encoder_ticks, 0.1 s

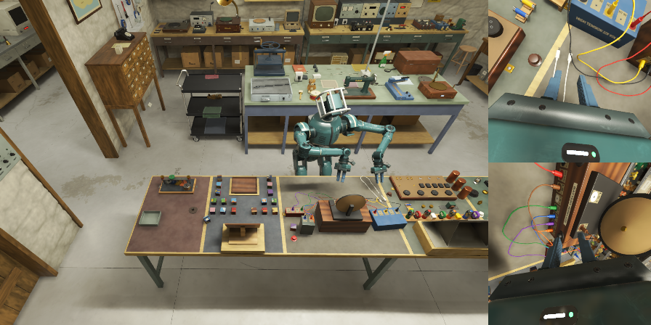R joints 108 22 -99 106 -112 96 -19, 511 -91 1063, 56 -28 -78, 82 27 50, 31. L joints 82 67 -93 118 -130 61 64, 512 285 938, 60 -1 -80, 3 -100 3, 31. Torso joints 394. Base. Camera 1552 -1057 2500, -69 16 -71, 25 97 -2
3271,2293,920,3251,775,3144,1832,31,2979,2813,990,3390,573,2740,2776,31,394,0,0,2048

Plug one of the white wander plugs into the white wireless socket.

3245,2316,956,3287,769,3138,2004,31,2921,2806,975,3322,494,2662,2781,31,394,0,0,2048
